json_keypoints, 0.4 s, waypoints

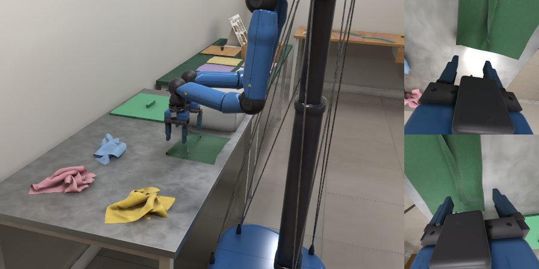R 410 -54 876, 0 0 -100, 100 0 0, 94. L 399 145 892, 1 0 -100, -100 1 -1, 60. Base. Camera -140 1739 1612, 24 -89 -38, -96 -27 4
{"right": {"points": [410.3, -54.3, 996.3, 353.2, -54.0, 876.4, 466.9, -54.5, 876.2]}, "left": {"points": [398.4, 145.3, 1012.1, 359.2, 145.8, 891.9, 439.1, 145.0, 892.4]}, "base": [0.0, 0.0, 0.000]}

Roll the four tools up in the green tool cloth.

{"right": {"points": [407.6, -46.0, 985.8, 350.9, -45.6, 865.8, 464.5, -46.2, 865.9]}, "left": {"points": [398.2, 145.9, 1011.6, 359.0, 146.0, 891.3, 438.9, 145.3, 891.8]}}
